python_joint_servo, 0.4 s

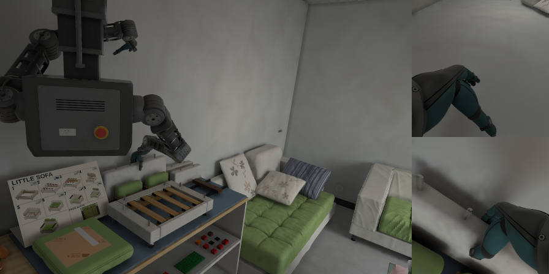R joints 31 33 -38 75 54 -51 -18, 617 -233 205, -1 0 -100, 82 57 -1, 53, tips 16 12 125, 21 80 126, 4 80 125, -13 80 122. L joints 133 -8 -84 68 57 -89 20, 529 -138 911, 67 51 -54, -71 65 -27, 96, tips 15 12 123, 21 -106 124, 4 -106 125, -13 -107 122. Torso joints 585. Base. Camera -1055 -117 864, 92 -31 -25, -30 -95 9
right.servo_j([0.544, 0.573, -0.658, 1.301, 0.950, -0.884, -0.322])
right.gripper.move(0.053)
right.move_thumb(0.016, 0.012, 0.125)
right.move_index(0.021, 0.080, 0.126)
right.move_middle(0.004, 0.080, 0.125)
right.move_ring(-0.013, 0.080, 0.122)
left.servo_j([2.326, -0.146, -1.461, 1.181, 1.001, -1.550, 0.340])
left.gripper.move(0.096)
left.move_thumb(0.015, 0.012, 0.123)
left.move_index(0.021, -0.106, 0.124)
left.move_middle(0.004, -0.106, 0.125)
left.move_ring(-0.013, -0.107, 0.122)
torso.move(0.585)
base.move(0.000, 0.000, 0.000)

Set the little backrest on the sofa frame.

right.servo_j([0.609, 0.649, -0.615, 1.489, 0.963, -1.067, -0.206])
right.gripper.move(0.037)
right.move_thumb(0.016, 0.040, 0.119)
right.move_index(0.020, 0.064, 0.123)
right.move_middle(0.004, 0.071, 0.123)
right.move_ring(-0.013, 0.076, 0.121)
left.servo_j([2.326, -0.146, -1.462, 1.181, 1.000, -1.549, 0.342])
